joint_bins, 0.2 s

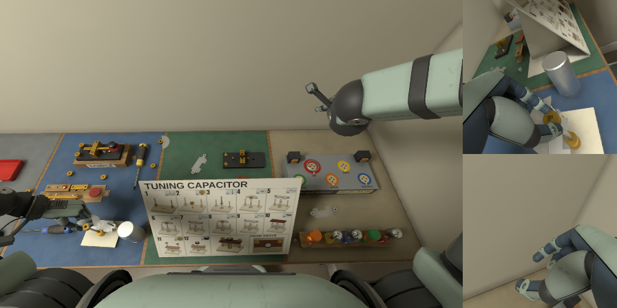R joints 145 22 24 126 51 31 60, 543 -258 331, 53 19 -82, 56 -81 18, 18, tips 13 19 105, 13 60 106, 5 37 62, -8 34 55. L joints 129 57 -35 92 -33 -51 -102, 266 435 113, -29 -17 -94, -44 90 -3, 9, tips 13 -21 105, 13 -49 106, 5 -38 53, -9 -36 47. Torso joints 831. Base. Head 0 58. Camera 124 3 748, 53 0 -85, 0 -100 0

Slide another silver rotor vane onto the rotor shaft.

128 127 128 128 128 128 128 56 128 128 128 128 128 128 128 128 128 128 128 128 127 129 129 127 128 127 128 0 128 128 128 128 128 128 128 128 129 128 129 129 128 128 128 128 128 128
